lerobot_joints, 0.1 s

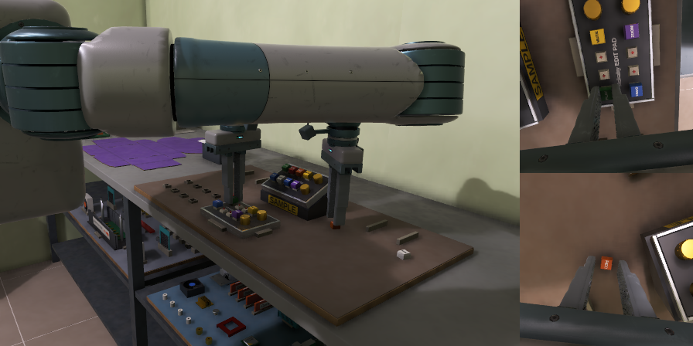R joints 91 31 -100 93 -89 80 -90, 643 -150 44, 0 0 -100, 47 88 0, 35. L joints 86 26 -92 116 85 -88 0, 507 59 54, 1 0 -100, -100 0 -1, 18. Torso joints 662. Base. Camera -46 -742 397, 60 75 -28, 79 -61 3
{"right_j1.pos": 91.4, "right_j2.pos": 30.6, "right_j3.pos": -100.4, "right_j4.pos": 93.1, "right_j5.pos": -89.5, "right_j6.pos": 80.0, "right_j7.pos": -89.7, "right_grip.pos": 27, "left_j1.pos": 86.0, "left_j2.pos": 25.6, "left_j3.pos": -92.1, "left_j4.pos": 115.6, "left_j5.pos": 84.5, "left_j6.pos": -88.1, "left_j7.pos": 0.4, "left_grip.pos": 14, "t1.pos": 662.1, "forward.pos": 0.0, "left.pos": 0.0, "turn_left.pos": 0.0}

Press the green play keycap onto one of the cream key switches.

{"right_j1.pos": 91.0, "right_j2.pos": 30.3, "right_j3.pos": -101.0, "right_j4.pos": 92.5, "right_j5.pos": -89.7, "right_j6.pos": 79.1, "right_j7.pos": -90.0, "right_grip.pos": 27, "left_j1.pos": 85.0, "left_j2.pos": 25.6, "left_j3.pos": -92.7, "left_j4.pos": 115.1, "left_j5.pos": 83.4, "left_j6.pos": -87.4, "left_j7.pos": 0.0, "left_grip.pos": 7, "t1.pos": 660.9, "forward.pos": 0.0, "left.pos": 0.1, "turn_left.pos": 0.0}
